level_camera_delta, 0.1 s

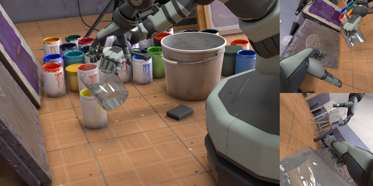R -131 473 1167, -43 84 -34, -26 -48 -84, 0, tips 56 80 66, 19 38 54, 4 37 50, -11 35 44. L -86 345 989, 0 100 0, 90 0 -44, 81, tips 13 10 103, 18 -89 104, 3 -89 105, -11 -90 102. Camera 710, -2 41 91, 100 4 0

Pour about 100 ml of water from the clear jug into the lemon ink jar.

R500497500500500500500t499500500i500501497m500501498r500502498 L500500500500500500500
